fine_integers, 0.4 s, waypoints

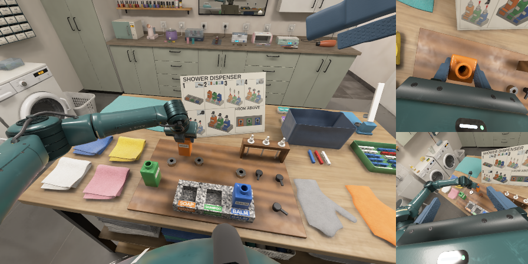R 347 -114 541, 51 71 -49, 71 -67 -23, 110. L 580 133 118, 43 0 -90, 0 -100 0, 49. Base. Camera 113 12 580, 74 11 -66, 14 -99 0
34654,-11421,54060,-21694,-7768,-11104,11000,57985,13309,11752,30630,-7,6841,4945,0,0,0

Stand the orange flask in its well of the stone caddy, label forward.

34605,-11413,54082,-21696,-7769,-11111,11000,42048,9123,15183,30650,-4,6804,3971,1,-1,0
